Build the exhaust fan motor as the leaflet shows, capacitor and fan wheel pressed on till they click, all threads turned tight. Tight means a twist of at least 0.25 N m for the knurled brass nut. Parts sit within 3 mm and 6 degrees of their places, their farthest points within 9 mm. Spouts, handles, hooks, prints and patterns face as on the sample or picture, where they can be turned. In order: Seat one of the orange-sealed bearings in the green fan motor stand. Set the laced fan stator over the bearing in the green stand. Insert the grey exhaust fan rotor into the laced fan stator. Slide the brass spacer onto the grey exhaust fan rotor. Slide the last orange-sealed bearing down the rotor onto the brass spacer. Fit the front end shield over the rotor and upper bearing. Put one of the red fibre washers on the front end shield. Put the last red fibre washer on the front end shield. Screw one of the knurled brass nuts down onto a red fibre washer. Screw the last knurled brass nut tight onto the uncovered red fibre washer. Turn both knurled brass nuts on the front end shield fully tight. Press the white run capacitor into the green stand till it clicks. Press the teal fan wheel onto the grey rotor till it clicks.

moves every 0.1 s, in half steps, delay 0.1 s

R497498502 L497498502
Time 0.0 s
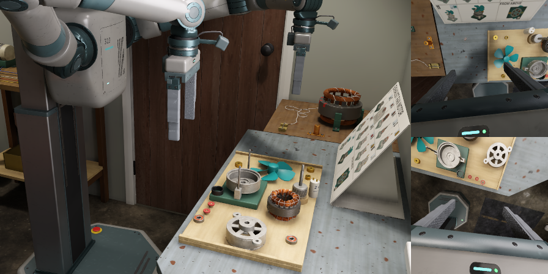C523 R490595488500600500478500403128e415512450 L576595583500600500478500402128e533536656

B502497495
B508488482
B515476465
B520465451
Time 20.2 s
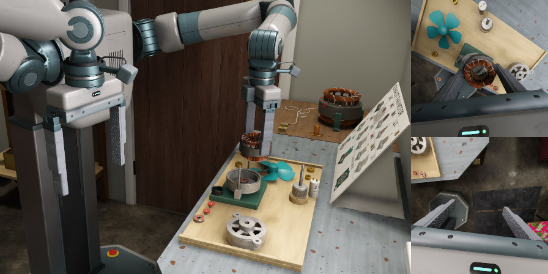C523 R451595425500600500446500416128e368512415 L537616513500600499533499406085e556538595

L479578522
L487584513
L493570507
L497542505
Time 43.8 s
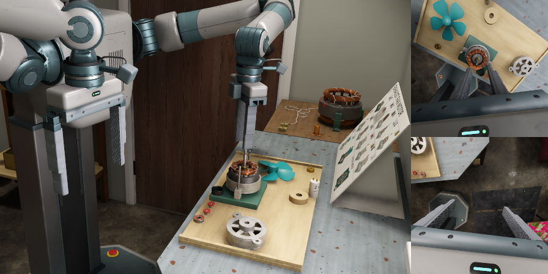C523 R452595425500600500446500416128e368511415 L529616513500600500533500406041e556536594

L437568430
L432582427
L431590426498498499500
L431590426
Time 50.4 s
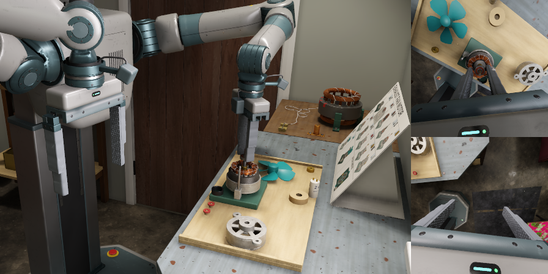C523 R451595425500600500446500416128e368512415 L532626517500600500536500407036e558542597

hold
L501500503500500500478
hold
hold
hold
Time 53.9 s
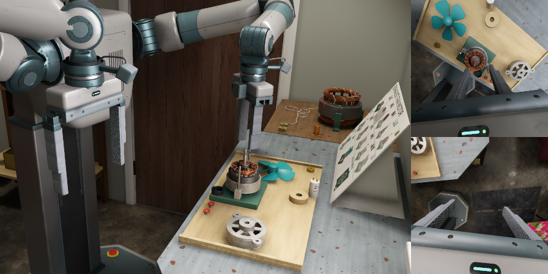C523 R451595425500600500446500416128e368512415 L532614511500600500542500409050e556536594

L494524397500454500500
L493542387498452499500
L494554381498452499500
L494558378498454499500e465536379
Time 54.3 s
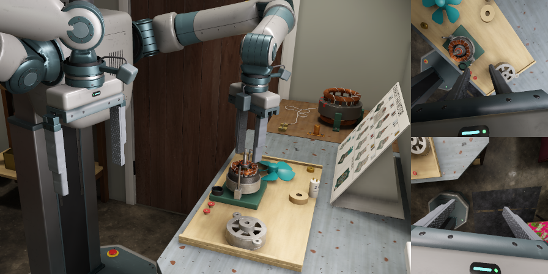C523 R452595425500600500446500416128e368512415 L531618495499600501563501423050e553537578

L495564376498456499500
L493568380498458499500
L494576393498464499500
L496580412497472498500
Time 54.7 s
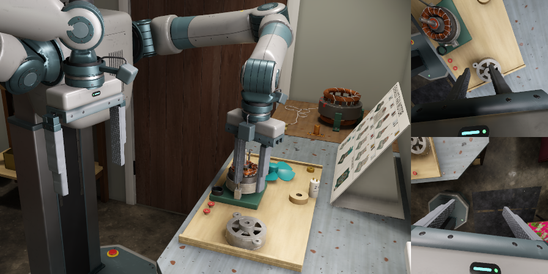C523 R452595425500600500446500416128e368512415 L530628475499600501580502440050e547543559

L498576442
L499566471497492498500
L499544490
hold
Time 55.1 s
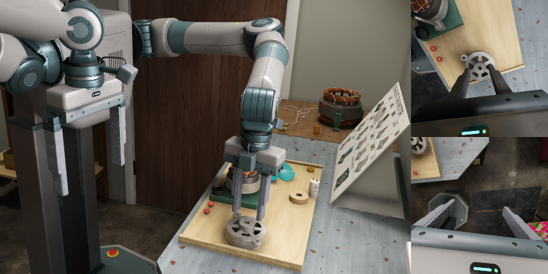C523 R452595425500600500446500416128e369511415 L530640465499600501586501448050e542552548

hold
hold
hold
hold
L500514500
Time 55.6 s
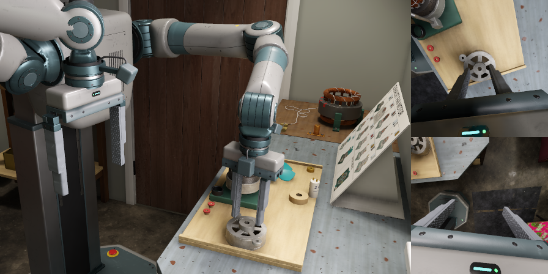C523 R451595425500600500446500416128e368511415 L530642465500600500586500448050e542553547

L500528500
L500530500
L499520502
hold
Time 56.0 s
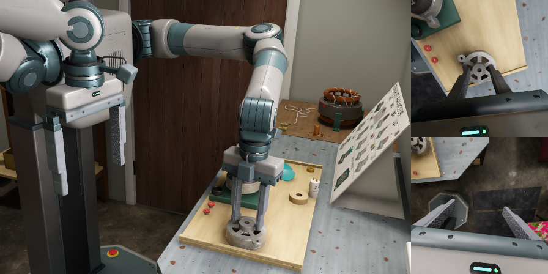C523 R452595425500600500446500416128e368511415 L530645465499600500586500448050e542556547

hold
hold
L501500503500500500460
L501500503500500500460
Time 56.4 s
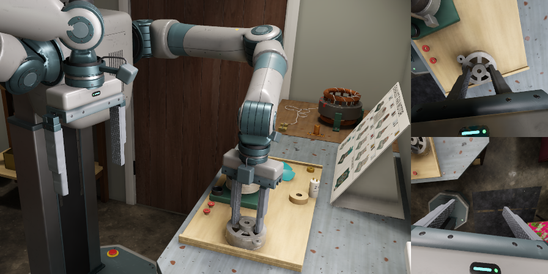C523 R452595425500600500446500416128e368511415 L530646465500600500586500448050e542556547

L501498503500500500460
L499498502500500500490
L499494502500500500490
L498478503500500500490
L498452503
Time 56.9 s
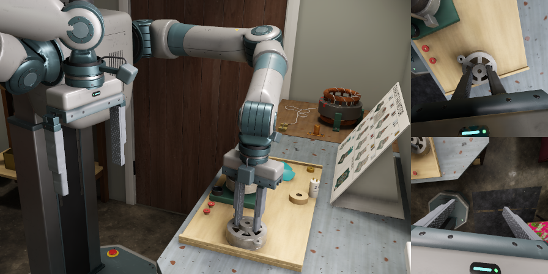C523 R452595425500600500446500416128e368511415 L530646465499600500586500448036e542557546

L499420506
L500396512
L502386532500508500500e507430530
L503390556500518500500
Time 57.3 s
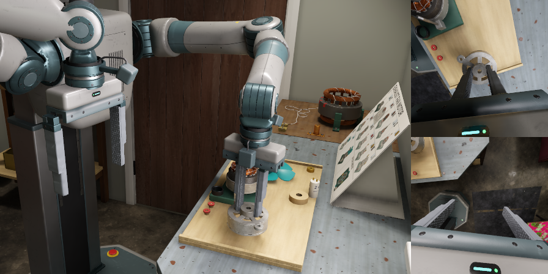C523 R452595425500600500446500416128e368511415 L530634466500600500586500448036e542551548

L503402582500530500500
L504416599500538500500
L504426611502544501500
L505430614502546501500
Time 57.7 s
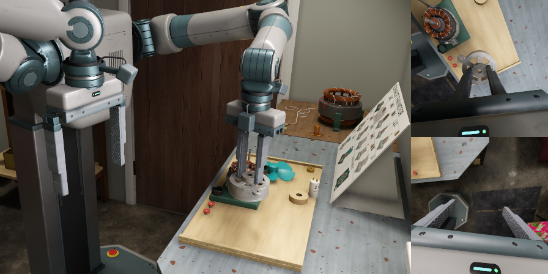C523 R452595425500600500446500416128e368511415 L531619478500600499576499435036e546540559

L503432613502548501500
L503434615502548501500
L503434615502548501500e521472603
L503436615502546501500e517472605
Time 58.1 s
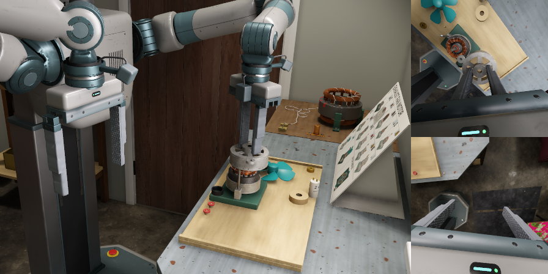C523 R452595425500600500446500416128e368512415 L531609495500600499557500418036e551534576

L502444610502540501500e513478600
L503458601502530501500e509486591
L502486579502520501500
L502514553
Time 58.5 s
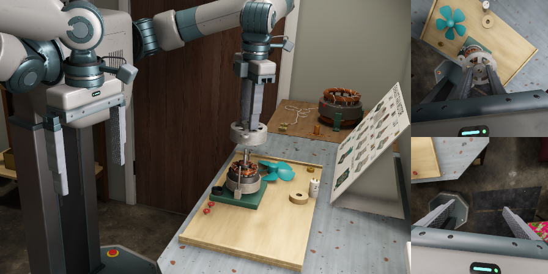C523 R452595425500600500446500416128e368512415 L532600512500600500538500408036e553529593

L500552531
L500578514
L499584506
L500570504
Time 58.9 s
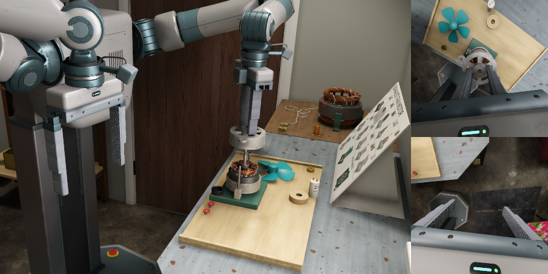C523 R452595425500600500446500416128e368512415 L532609517499600500535501406036e555533598

L498544503
L498522503
hold
hold
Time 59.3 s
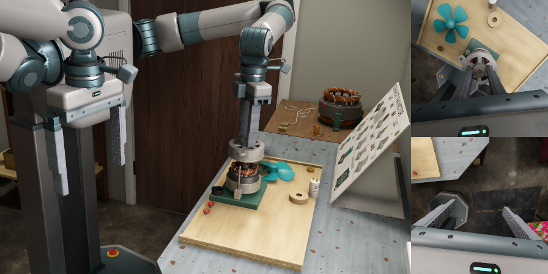C523 R452595425500600500446500416128e368512415 L532616517499600500535501406036e557539598

hold
hold
L498508503
L496518502500502500500e502506497
L496530502
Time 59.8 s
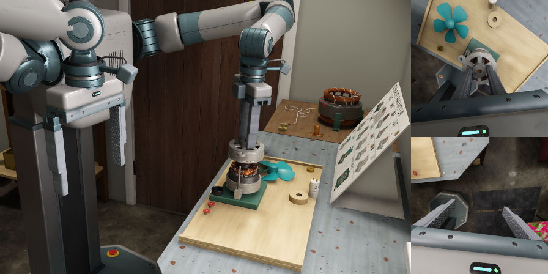C523 R452595425500600500446500416128e368512415 L532617517499600500535501406036e557539598

L499538502
L499540502
L498536503
L498532503
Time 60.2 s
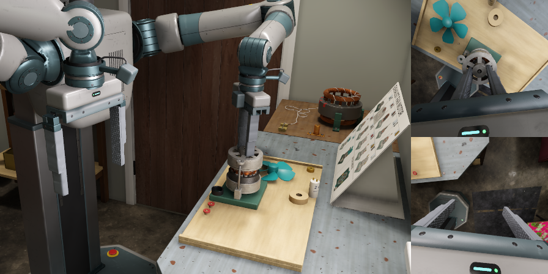C523 R452595425500600500446500416128e368511415 L532623517499600501535501406036e557542597

L498530503
L498530503
L500530504
L500532504
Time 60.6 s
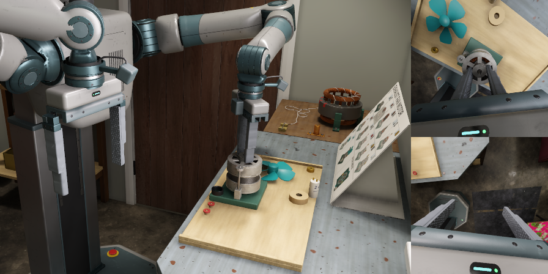C523 R451595425500600500446500416128e368511415 L532628517500600500534500406036e558544596

L500532507
L500528507
hold
hold
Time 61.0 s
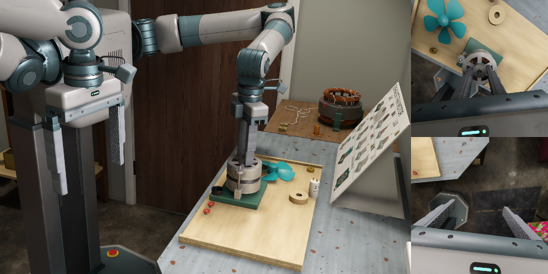C523 R451595425500600500446500416128e369511415 L532630517500600500534500406037e558546596

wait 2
L500512504
L501500503
L501498503
L501498503502500501510
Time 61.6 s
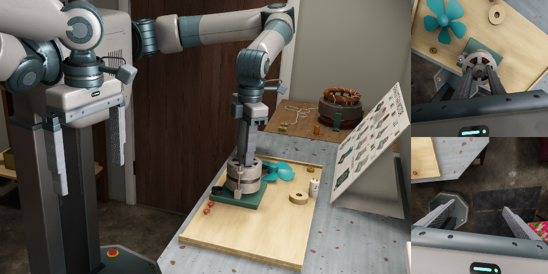C523 R451595425500600500446500416128e369511415 L532630517500600500534500406036e558546596

L499498502502500501509
hold
hold
L498494503
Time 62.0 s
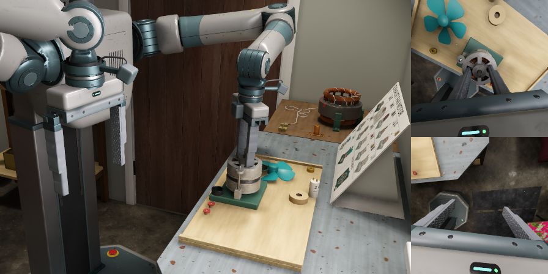C523 R452595425500600500446500416128e369512415 L532630517500600500534501406045e558546596

L498474503e498484503
L497450501e495470504
L489434495500496500500e490456494
L476434485500492500500
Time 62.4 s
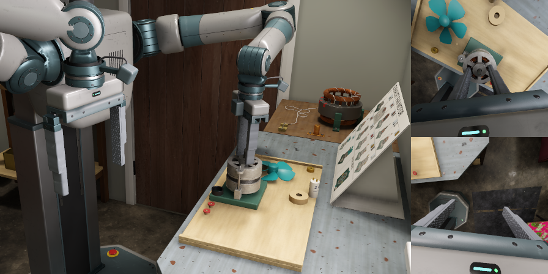C523 R452595425500600500446500416128e368512415 L532626517499600501534501406045e558544596

L456458468500484500500
L438488452500474500500
L420520439500464500500
L413544432500458500487
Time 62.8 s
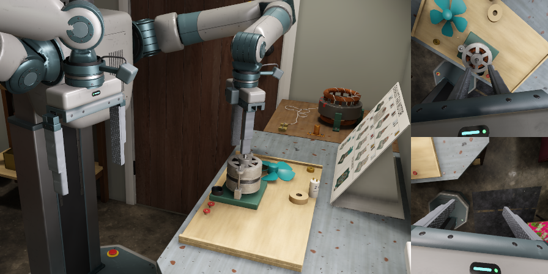C523 R451595425500600500446500416128e368512415 L526619512499600501541501409045e556538591

L417568436499456502500
L430588447499456502500e483542409
L451610465497468501500
L471620479
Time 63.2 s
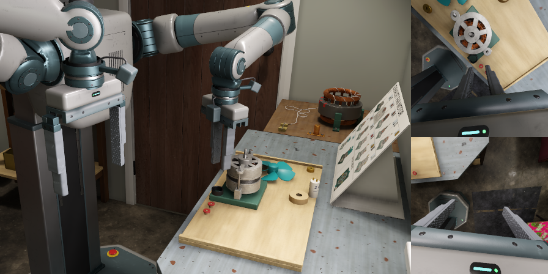C523 R451595425500600500446500416128e368511415 L513628502499600501561501421032e553542575

L484610492498492499500
L492586497
L496552500
hold
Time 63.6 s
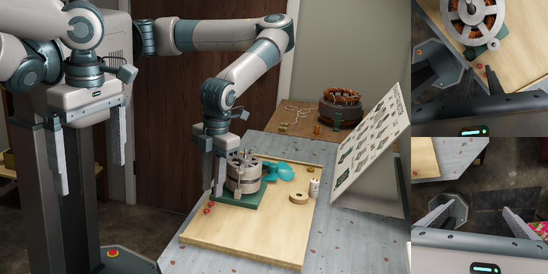C523 R452595425500600500446500416128e369511415 L510646499499600501568501426032e552552568

hold
hold
hold
L501512503
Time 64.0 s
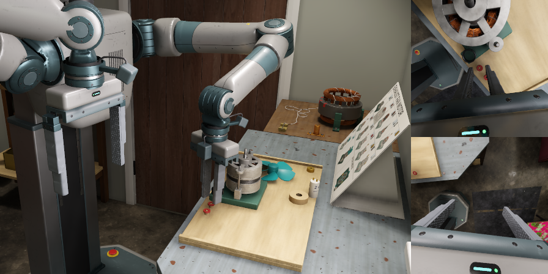C523 R451595425500600500446500416128e368511415 L509649499499600500568501426032e552555567

L501522503
L501524503
L501518503
hold
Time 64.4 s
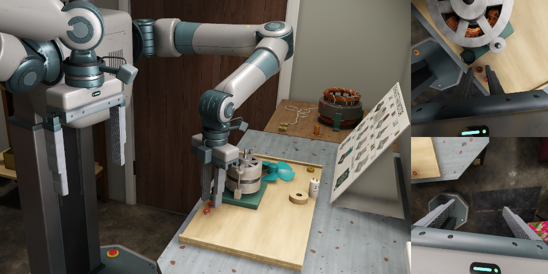C523 R452595425500600500446500416128e369511415 L510652499499600500568501426032e552556567

hold
hold
L498498503500500500481
hold
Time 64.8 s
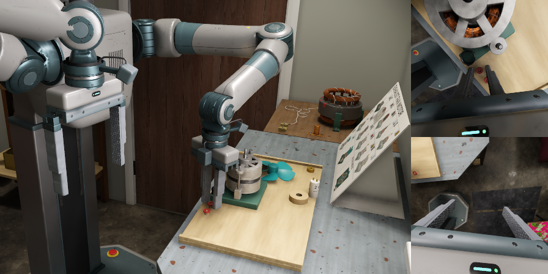C523 R452595425500600500446500416128e369511415 L510653499499600500568501426032e552557567

L499498502
hold
L499496502
L499480502500500500494
L501460503e500474504
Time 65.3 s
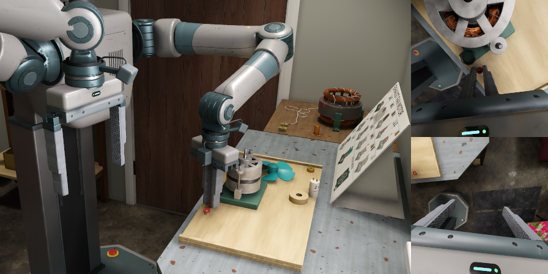C523 R452595425500600500446500416128e369511415 L510653499499600500568501426017e552557567

L502430504e500452512
L507404504e498436518
L513386506e499428528
L522380509e501432536
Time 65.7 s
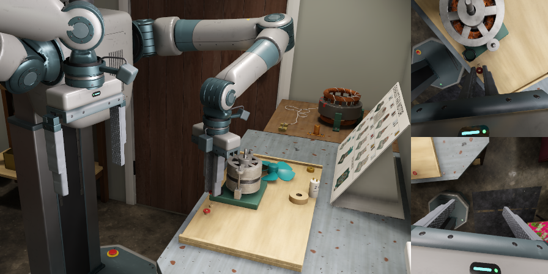C523 R452595425500600500446500416128e369511415 L510642499499600500568500426017e552551568

L534390514e502440542
L548408518500500500500e505454545
L560440521e508472547
L569468522
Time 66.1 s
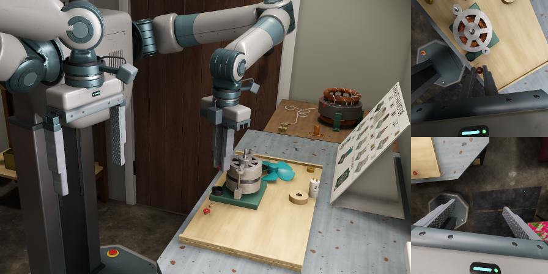C523 R452595425500600500446500416128e369511415 L516625501499600500568500426017e553541575

L564492521
L555506518
L535508512
hold
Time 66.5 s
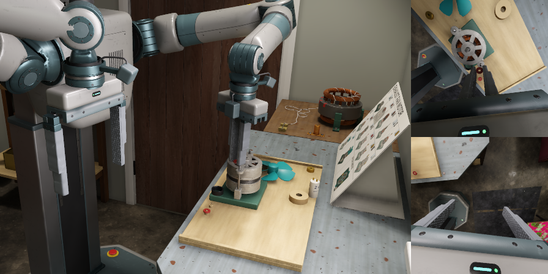C523 R452595425500600500446500416128e368511415 L526624503499600500568501426017e554540582

hold
hold
hold
L501506503
L501512503
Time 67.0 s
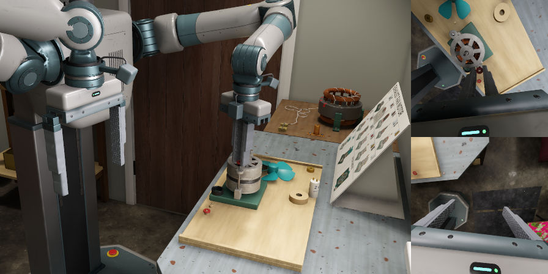C523 R451595425500600500446500416128e368512415 L527624504499600500568500426017e555540583

L501516503
L501516503
L500518504
L500520504
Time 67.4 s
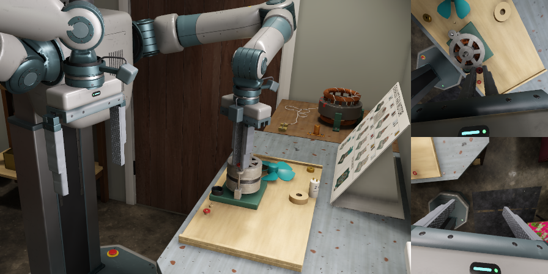C523 R452595425500600500446500416128e368511415 L528627504499600500568501426017e555542583

hold
L499508502
hold
hold
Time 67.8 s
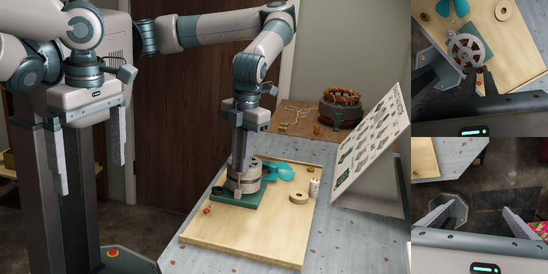C523 R452595425500600500446500416128e368511415 L528629504499600500568500426017e555544583

hold
L499498502500500500510
L501498503500500500509
hold
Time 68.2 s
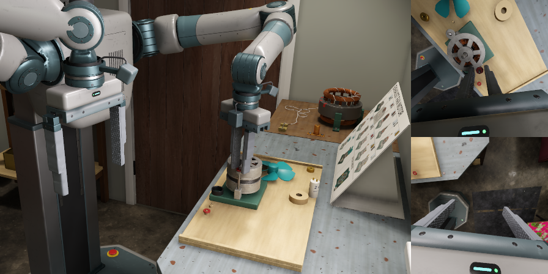C523 R452595425500600500446500416128e368511415 L528630504499600500568501426027e555544582

hold
L498496503
L494480501
L489464495
L475460487
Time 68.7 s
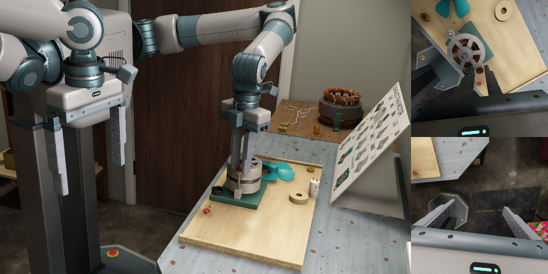C523 R452595425500600500446500416128e368511415 L528629504499600500568501426026e555543582

L460470477498500499505
L438496464e480490441
L422524451500498500500
L419554449
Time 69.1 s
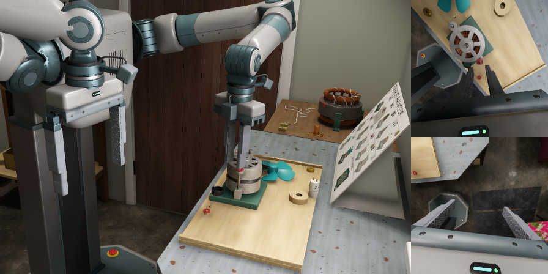C523 R452595425500600500446500416128e368511415 L522624500500600500568500426031e554540578

L424578452500498500500
L440598465
L455606477
L472594488
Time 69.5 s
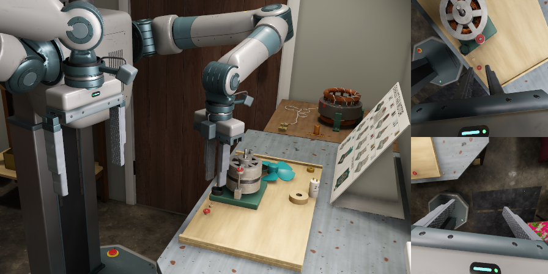C523 R451595425500600500446500416128e369511415 L510635492500600501568501427031e550546564

L486574496
L494544499
hold
hold
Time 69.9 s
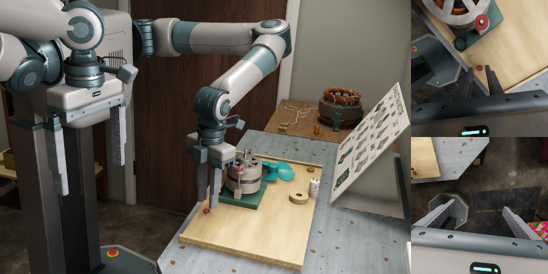C523 R452595425500600500446500416128e369511415 L507648490500600500569500427031e549554559

hold
hold
L499510502
L497522501
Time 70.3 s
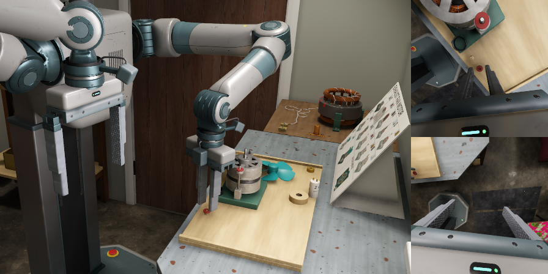C523 R452595425500600500446500416128e369511415 L507650490500600500569500427031e549555559

L497524501e496512491
L497518501
hold
hold
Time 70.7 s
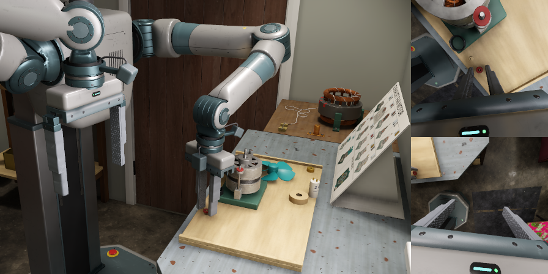C523 R452595425500600500446500416128e369511415 L507653490500600500568500427031e549557558

hold
L501498503500498500482
hold
hold
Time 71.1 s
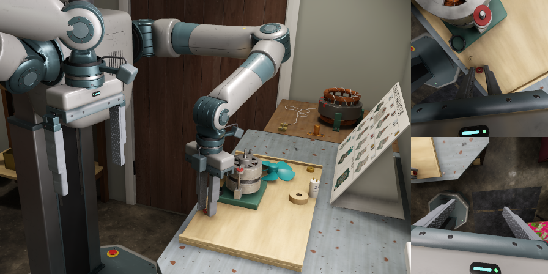C523 R452595425500600500446500416128e369511415 L507653490500600500569500427017e549557558

hold
L499494502
L500476504500500500494
L501450506
L508414514
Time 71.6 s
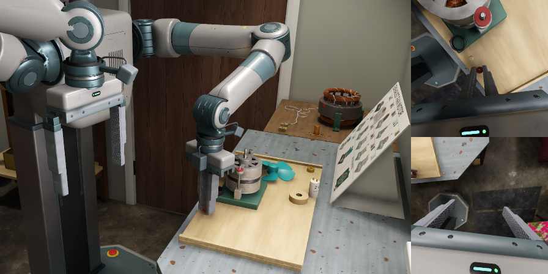C523 R452595425500600500446500416128e369511415 L507652490500600500569500428017e549556558

L514386523
L525372539
L539374555
L552386575e520430597
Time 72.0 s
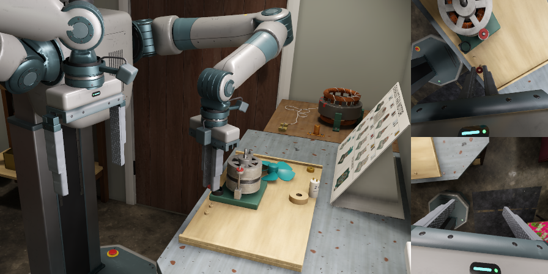C523 R451595425500600500446500416128e369511415 L509634494500600500569500428017e550547564

L564402590
L573420602
L578438610
L582458615
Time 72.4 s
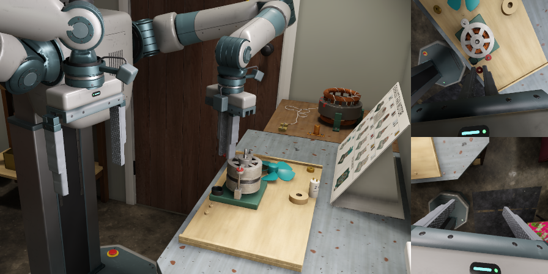C523 R452595425500600500446500416128e368512415 L520619508500600499569500428017e554537582

L582476615e516500637
L572504604e511512618
L559530584
L538548557
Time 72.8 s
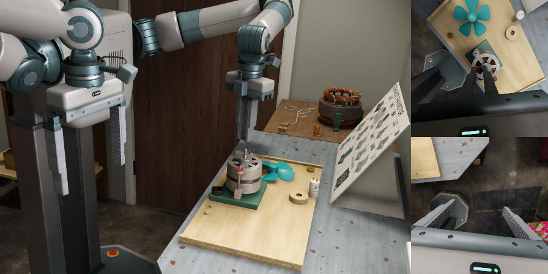C523 R452595425500600500446500416128e368512415 L533616525499600500569500428017e556536604

L522552533
L511540516
hold
L500508504
